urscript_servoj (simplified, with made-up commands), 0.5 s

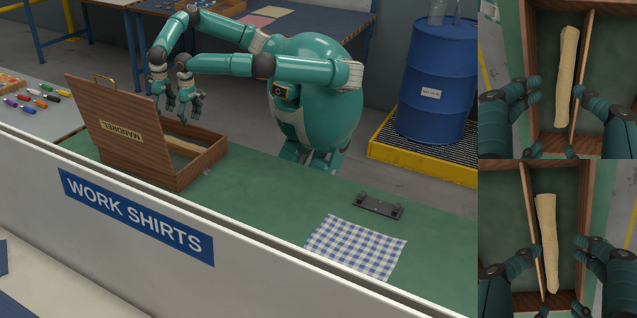R joints 125 72 -111 89 -66 75 17, 534 -295 140, -2 -1 -100, -95 -31 2, 42, tips 0 -30 145, 12 29 146, -12 29 147. L joints 127 5 -94 45 -62 84 81, 494 -167 140, -2 0 -100, 95 31 -2, 42, tips 0 30 145, 12 -29 146, -12 -29 147. Torso joints 442. Base. Camera 1324 1157 983, -52 -65 -56, -77 64 -2
right: servoj([2.1812, 1.2490, -1.9410, 1.5561, -1.1502, 1.3137, 0.2920])
right: rq_move(170)
right: set_thumb([0.000, -0.030, 0.145])
right: set_index([0.012, 0.029, 0.146])
right: set_middle([-0.012, 0.029, 0.147])
left: servoj([2.2187, 0.0923, -1.6362, 0.7928, -1.0807, 1.4643, 1.4150])
left: rq_move(170)
left: set_thumb([0.000, 0.030, 0.145])
left: set_index([0.012, -0.029, 0.146])
left: set_middle([-0.012, -0.029, 0.147])
set_torso([0.442])
set_base([0.000, 0.000, 0.0000])

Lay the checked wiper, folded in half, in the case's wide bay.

right: servoj([2.1837, 1.0855, -1.9046, 1.4910, -1.1160, 1.3108, 0.5028])
right: set_thumb([0.000, -0.031, 0.145])
left: servoj([2.1778, 0.3677, -1.6499, 1.0661, -1.1270, 1.4255, 1.2846])
left: set_thumb([0.000, 0.030, 0.146])
left: set_index([0.012, -0.029, 0.147])
left: set_middle([-0.012, -0.030, 0.147])
set_base([0.000, 0.000, 0.0002])
